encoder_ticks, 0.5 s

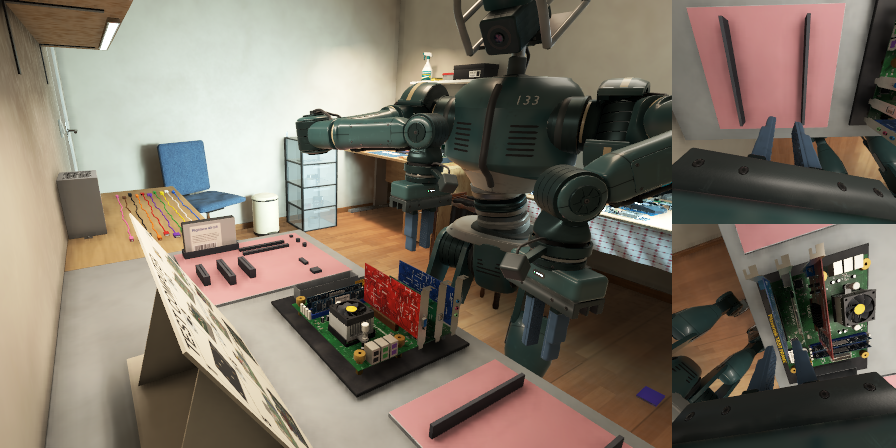R joints 84 22 -84 111 -95 95 17, 372 -24 182, 0 0 -100, 95 -32 0, 24. L joints 106 43 -123 98 -80 68 18, 476 229 130, -1 0 -100, -52 -85 0, 24. Torso joints 420. Base. Camera 1000 318 443, -71 -63 -31, -66 75 1
3001,2293,1087,3306,972,3127,2245,24,3257,2533,647,3160,1135,2816,2254,24,420,0,0,2048

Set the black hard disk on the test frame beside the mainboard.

2977,2543,1108,3400,974,3120,2277,40,3257,2533,647,3161,1135,2816,2255,24,420,0,0,2048
